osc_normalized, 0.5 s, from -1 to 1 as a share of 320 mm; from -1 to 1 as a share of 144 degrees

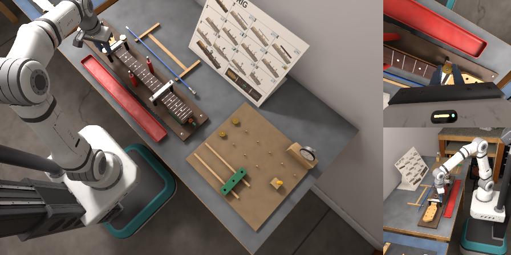R 402 322 91, 0 0 -100, -50 86 0, 25. Camera 251 -363 891, 20 23 -95, 72 -70 -2

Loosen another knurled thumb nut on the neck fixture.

[0.000, 0.001, 0.000, 0.000, 0.000, -0.301, 0.28]
